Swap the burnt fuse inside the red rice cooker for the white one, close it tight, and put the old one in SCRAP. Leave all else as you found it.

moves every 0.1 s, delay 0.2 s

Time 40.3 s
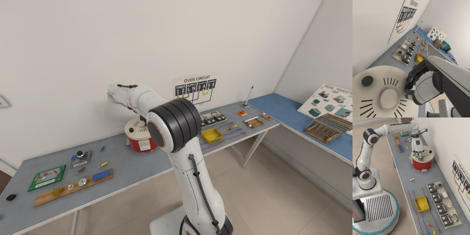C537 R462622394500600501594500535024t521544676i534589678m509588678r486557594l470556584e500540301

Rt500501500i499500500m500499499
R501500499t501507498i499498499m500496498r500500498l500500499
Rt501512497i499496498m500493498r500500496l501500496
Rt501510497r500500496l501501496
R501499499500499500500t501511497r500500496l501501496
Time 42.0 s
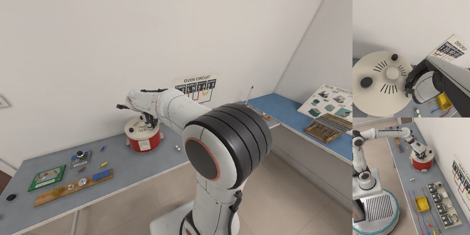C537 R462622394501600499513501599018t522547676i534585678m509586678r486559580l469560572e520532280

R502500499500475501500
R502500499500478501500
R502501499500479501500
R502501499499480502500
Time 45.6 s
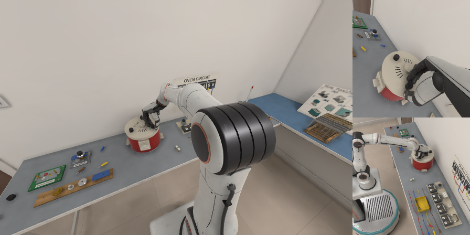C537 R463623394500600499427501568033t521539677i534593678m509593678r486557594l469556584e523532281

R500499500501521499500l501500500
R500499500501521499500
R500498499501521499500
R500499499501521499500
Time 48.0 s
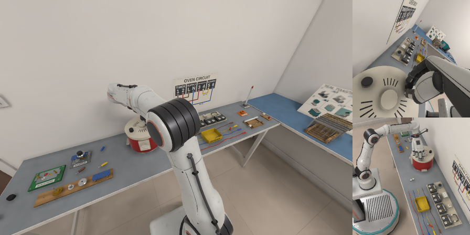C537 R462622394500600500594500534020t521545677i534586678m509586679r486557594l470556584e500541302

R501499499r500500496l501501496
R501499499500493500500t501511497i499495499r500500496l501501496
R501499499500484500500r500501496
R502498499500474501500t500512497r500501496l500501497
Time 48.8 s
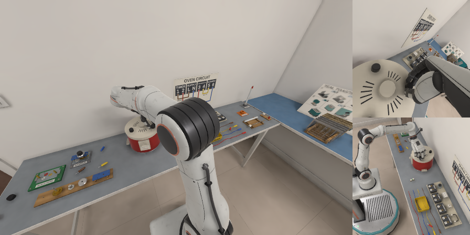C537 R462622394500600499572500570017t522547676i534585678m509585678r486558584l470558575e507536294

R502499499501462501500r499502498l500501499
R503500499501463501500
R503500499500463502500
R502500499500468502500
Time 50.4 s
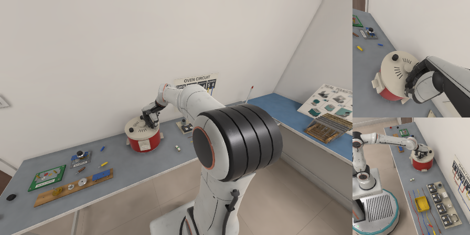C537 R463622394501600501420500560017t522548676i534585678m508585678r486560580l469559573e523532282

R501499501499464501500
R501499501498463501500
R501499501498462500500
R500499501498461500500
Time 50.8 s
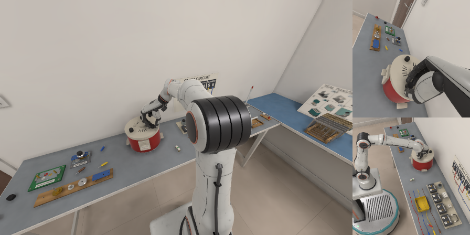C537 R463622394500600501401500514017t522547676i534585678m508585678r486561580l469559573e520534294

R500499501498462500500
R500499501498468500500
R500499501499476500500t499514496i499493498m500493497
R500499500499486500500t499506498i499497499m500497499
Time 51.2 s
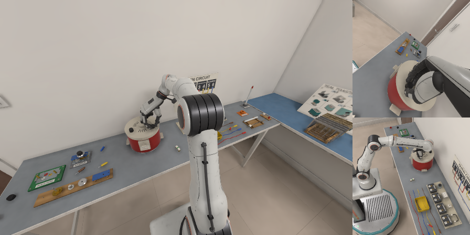C537 R463622394500600501409500459017t522547676i534585678m508585678r486561580l469559573e516541312

R500499500t500499500i499500500m500501500
Ri500501500
R500499500499502500500t500499500i500501500m500502500
R500499500499508500500t499498500i500502500m500502500
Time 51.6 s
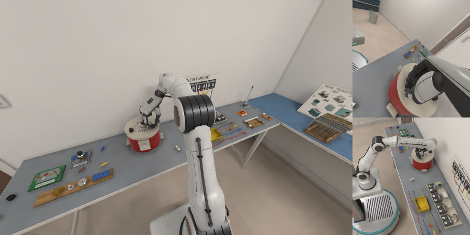C537 R463622394500600501418500443020t523546676i534587678m508586678r486561580l469559573e514546318

R501499499500514500500t499496500i500504500m500504500
R501499498500523500500t499494500i500506500m500506500r500497504l501497504
R501499498500532500500t499496500i500504500r500498504l501496505
R501498498501537500500r500497509l501498507
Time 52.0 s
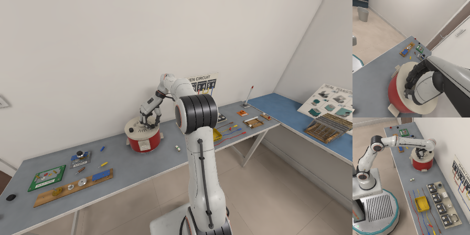C537 R462622394500600499408500462029t522541677i534591678m508591678r486561581l469558573e516543313

R501498498502538500500m501501500r500499506l500499505
R501499498502537500500r500499503
R501499498501538500500r500500503l501500502
R500498498502536500500l501500502
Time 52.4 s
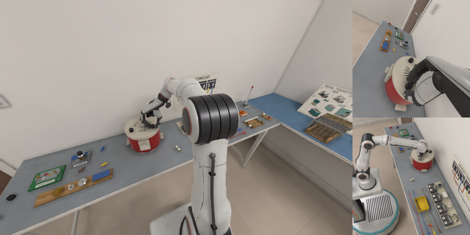C537 R463623394501600499401501517033t521539676i534593678m509594678r486558589l469555581e520535297

R500498498502534500500r500500503l501500503
R500499498502530500500r500500503
R501499499502528499500l500500502
R500499499501525499500r500499502
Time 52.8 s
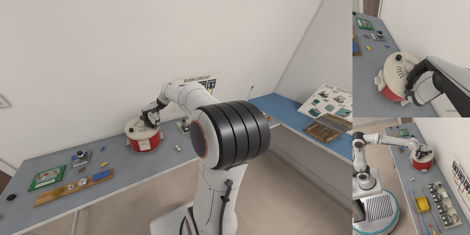C537 R463622394500600499419501558033t521539677i534593678m509594678r486558592l470555583e522532286

R500499499501523499500
R500499499501521499500
R500499499501520499500
R500498499501521499500
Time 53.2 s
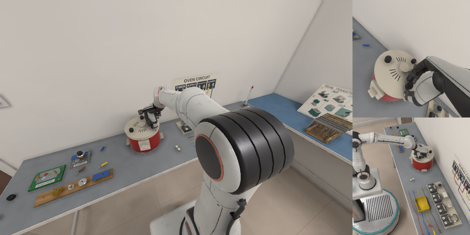C537 R462623394500600499449501586033t521539677i534593678m509594678r486557594l469555585e524531277

R500499499501522499500
R500499499501523499500
R500499500501525499500
R500499500500529498500
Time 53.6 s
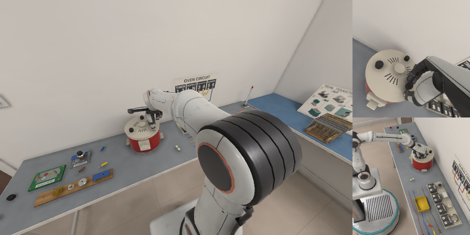C537 R462622394499600499475500597033t521539677i534593678m509594678r486557594l469555585e524531276

R501500500500534498500
R500499501501536499500
R500499501501537499500
R500499500500537498500
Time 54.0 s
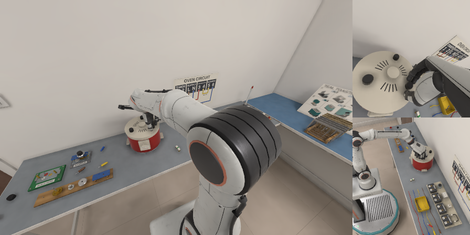C537 R462622394499600500520501598033t521539677i534593678m509594678r486557594l469555585e521532279

R500500500499538498500
R500500500499538498500
R500500500499538499500t500501500i500499500m500498500
R500500500499532499500t500505500i500495500m500494500
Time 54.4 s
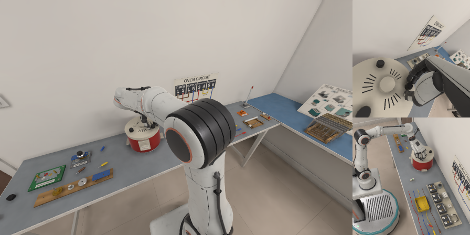C537 R462622394499600500569500572033t521539677i534593678m509594678r486557594l469555585e511534289

R500500500499524499500
R501500500499514499500t500504500i500495500m500494500
R501500499499507499500t500504500i500495500m500494500
Rt500504500i500495500m500499499
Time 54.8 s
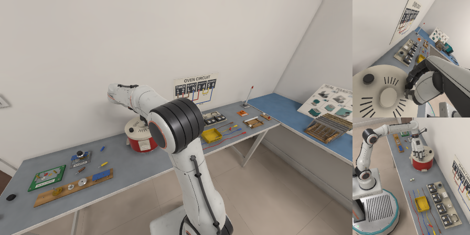C537 R462622394500600500593500536023t521544677i534588678m509588679r486557594l469555585e500540301

R501499499500500500500t500499500i500494500
Rt500504499i499498499m499495498r500500499l501500499
Rt501510497i499496498m499491498r500500496l501501496
Rt501513496i499495497m499491497
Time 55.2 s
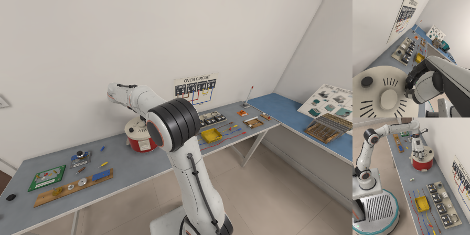C537 R462622394500600500594500534020t521545677i534585679m509587678r486557594l470555585e500541302

Rt501511497i499495498m500493497r500500496l501501496
Rr500500496l501501496
R501499499500495500500r500500496
R501499499500487500500t501511497r500501496l500501497
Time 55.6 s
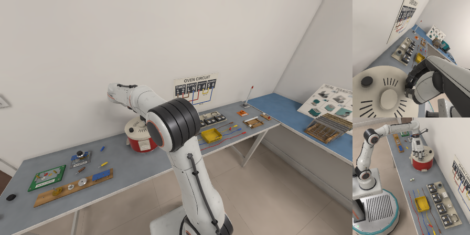C537 R462622394500600500594500535018t522546676i534585678m509586678r486557588l470557579e500541301

R501498499500477501500t500512497i499494499r500501496l500501497
R501499499500468501500t500514496i499493498m500493497r499501496l500501497
R501499499500463501500t500515495m500492497r499501496l500501497
R501499499501462501500l500501497
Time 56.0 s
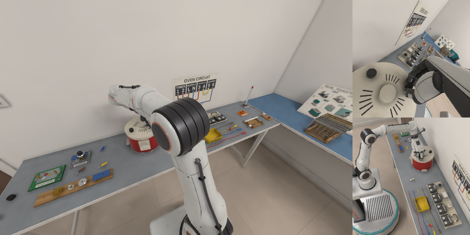C537 R462622394500600499578500562018t522546676i534585678m509585678r486558583l470558575e506537294

R502499499501462501500r500502498l500501498
R502499498500462501500t499515496
R502499499500463501500
R502500498500464502500r499502499
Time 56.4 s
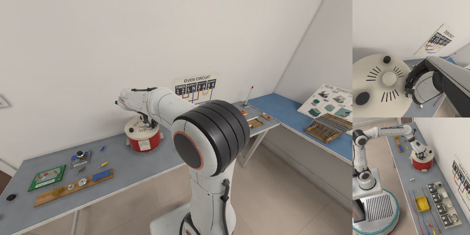C537 R462622394501600499532501595017t523547676i534585678m509585678r486559580l469559572e517532283

R502500498500467502500
R502500499500471502500
R501500499500475501500
R501500499500477501500
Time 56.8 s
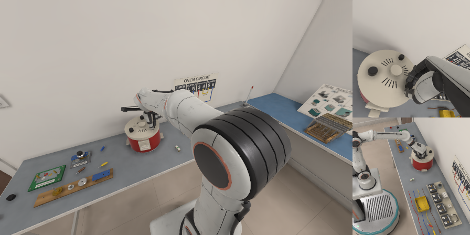C537 R462622394501600499488501599017t522547676i534585678m509586678r485561580l469560572e522531277

R502500499500478502500
R502500499500479502500
R501500499499479501500
R501500499499478501500
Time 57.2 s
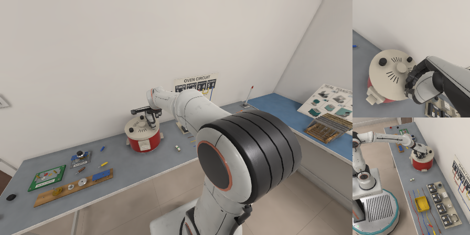C537 R462622394501600500454500589017t522547676i534585678m509586678r485561580l469560572e524531276

R501500499499477501500
R501500499499475501500
R501500500499473501500
R501500500499470502500
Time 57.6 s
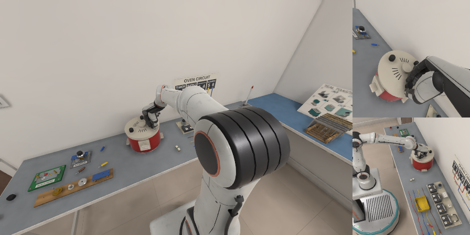C537 R462622394501600501428500569017t522547676i534585678m509586678r485561580l469560572e523532280

R501500500498467501500
R501500500498465501500
R500500500498462501500
R501499500498462501500
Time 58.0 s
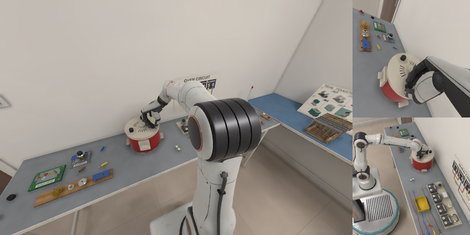C537 R463622394501600501405501530017t522547676i534585678m509585678r485561580l469560572e521533290

R500499500498463500500
R500500500498462500500
R500500500498466500500
R500499500498474500500t498514496i498492498m499492498
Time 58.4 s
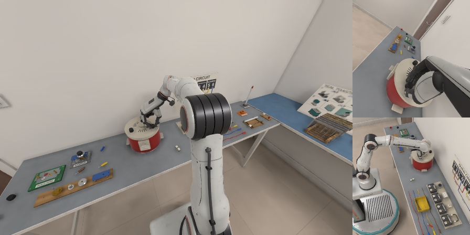C537 R462622394500600502404501473017t522547676i534585678m509586678r485561580l469560572e518539306

R500497500498483500500
R500496500
R500496500
Rt499512497i499494498m500493497
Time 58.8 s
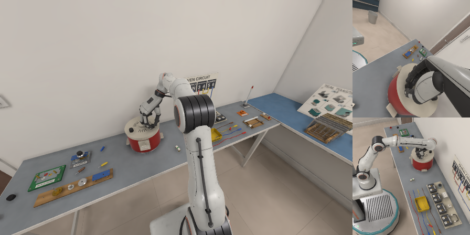C537 R462622394499600501418500443017t521547676i534585678m509586679r485561580l469560572e514545318

Rt499514496i499493497m500492496
hold
hold
R501494499
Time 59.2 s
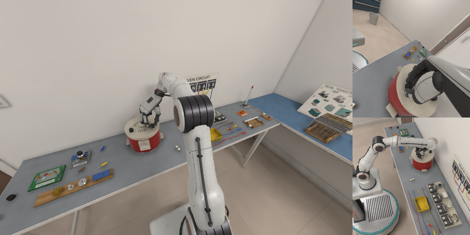C537 R462621394500600500418500443017t521546676i534584677m509585679r485561580l469560572e514546319

R501488499
R499481498502500500500
R496477497504500500500
R488475493505500501500
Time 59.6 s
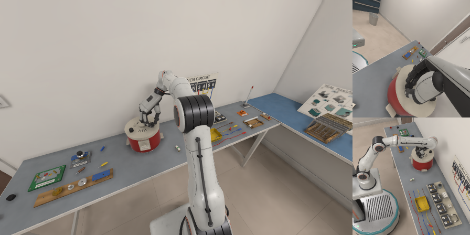C537 R462617394500600501418500443017t520546676i534584677m509586679r485561580l469560572e514545318

R478477490506499502500
R468481486507499502500
R460486482507499502500t501515495
R454492480506499502500
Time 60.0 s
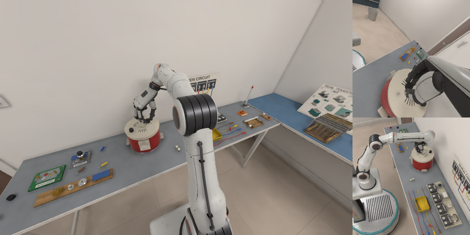C537 R455608392498600508418503443017t520546676i534584677m509586679r485561580l469560572e513543313

R450498479505501503500
R449505479503503504500
R448511479502504505500
R451518481501506504500
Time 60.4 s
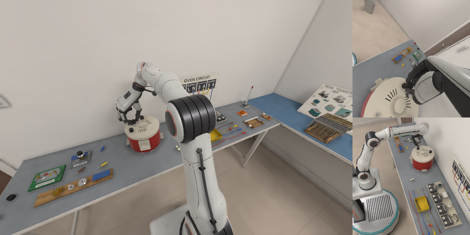C537 R432606383495599516417505444017t520547676i534584677m509586679r485561580l469560572e508540305

R453524481499507504500
R456531483498509504500
R460538485496510503500
R466542487495511502500
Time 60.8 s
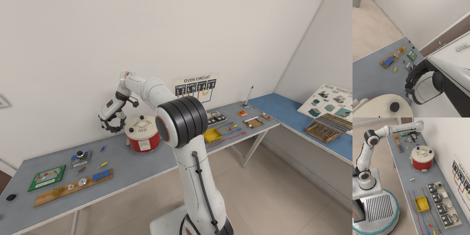C537 R413614376494599516413502451017t520547676i534584677m509586679r485561580l469560572e504540303

R471547489495512502500
R478551492495512501500
R485552494495511499500
R491549497495510498500
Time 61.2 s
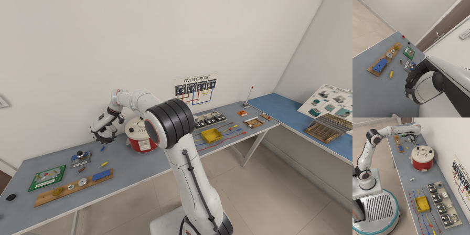C537 R398633371495600509406499467017t520547676i534584677m509586679r485561580l469560572e498543305

R495542498496508499500
R498533499497506500500
R501526500498504499500
R502518500
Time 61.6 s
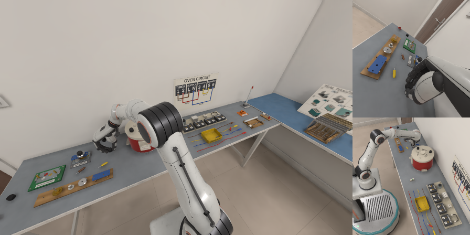C537 R394653369499600501402500480017t520547676i534584677m509586679r485561580l469560572e491548310

R501511499
hold
R502500500
hold
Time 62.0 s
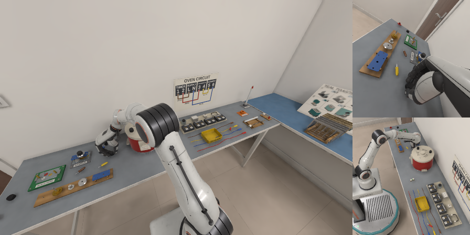C537 R394660369501600500402501482017t520547676i534584677m509586679r485561580l469560572e489551312

hold
Rt502515496
R501500500
R501501500
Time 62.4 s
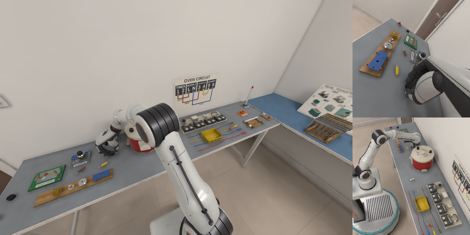C537 R394660369500600500402500482017t520547676i534584677m509586679r485561580l469560572e489551312

R501502500
R501503499
R501499500
R501498500
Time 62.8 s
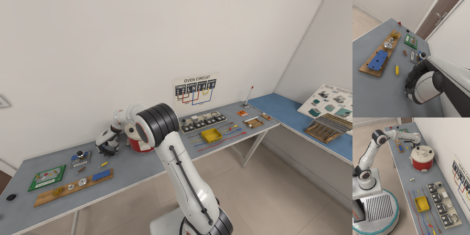C537 R394661369500600500402500482017t522546676i534584677m509585678r485561580l469560572e489551313

hold
hold
hold
hold
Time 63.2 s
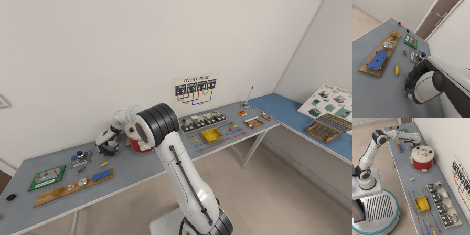C537 R394661369500600500402500482017t522546676i534584677m509585678r485561580l469560572e489551313

Rt500511497i499495498m500495498
Rt500503499i500499499m500499499
Rt500499500i500501500m500501500
Rt500499500i500501500m500501500
Rt500498500i500502500m500502500
Rt500498500i500502500m500502500
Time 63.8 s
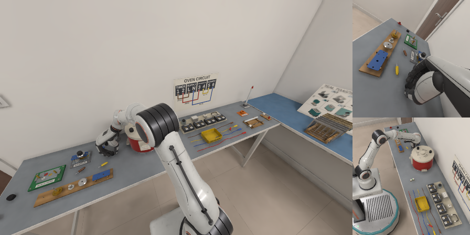C537 R394661369500600500402500482020t522545676i534586677m509586678r485561580l469560572e489551313

Rt500494500i500507500m500508500r500499502l500499502
Rm500507500r501496505l500498505
Rt500497500i500505501r500497509l501496506
Rm500501500r500499506l501498507
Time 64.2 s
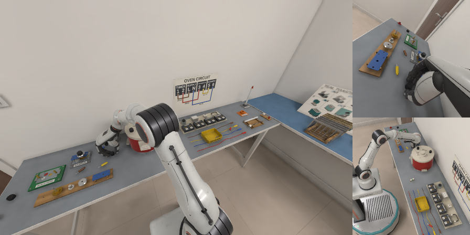C537 R394661369500600500402500482032t522539676i534592677m509594678r486559582l469558574e489551313

Rr500500503l500500505
R501498499r500500503l500501504
hold
R501498499r500500503l501500502
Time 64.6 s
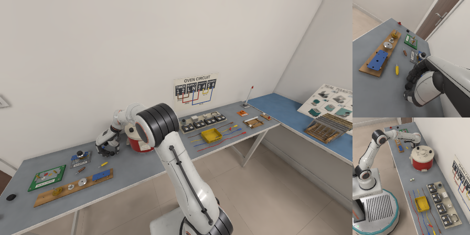C537 R394661369500600500402500482035t522539676i534594678m509595678r486557589l469557582e489551312

R501498500r500500503l501499501
Rr500500503l501499501
Rl501499501
hold
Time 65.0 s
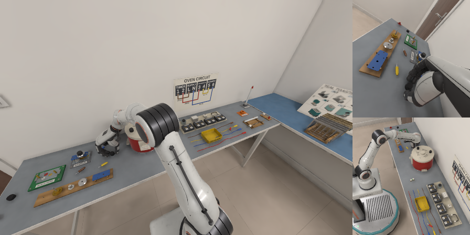C537 R394660369500600500402500482035t522539676i534594678m509595678r486557593l470556584e489551312

hold
R501493499
R501486499
R501479500500501500500
R502475501499502500500
R502468502498505498500
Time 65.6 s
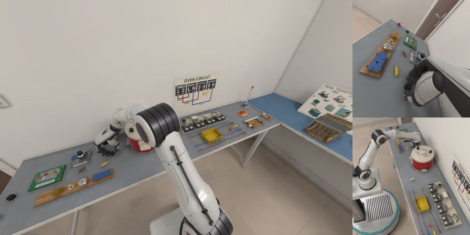C537 R394657369500600500402500482035t522539676i534594678m509595678r486557594l470555585e490549311

R503463504497510495500
R505461506496514493500
R508462509495518492500
R511463513495522491500
